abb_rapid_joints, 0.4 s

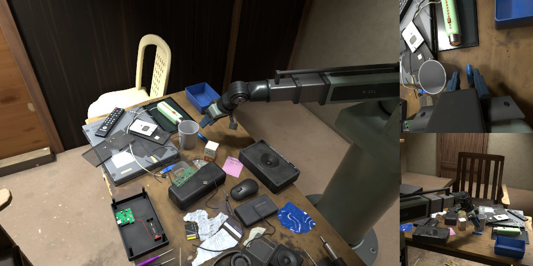R joints -66 84 72 70 -17 -58 61, 398 650 748, 41 30 -86, 24 -95 -22, 34. Camera -369 1113 1514, 64 -36 -68, -45 -89 5
MoveAbsJ [-66.1,84.2,72.0,69.7,-17.1,-58.1,60.6], vmax, fine, tool0;
g_MoveTo 34.0;

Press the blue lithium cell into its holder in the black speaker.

MoveAbsJ [-66.9,82.0,76.6,74.3,-21.7,-56.7,66.3], vmax, fine, tool0;
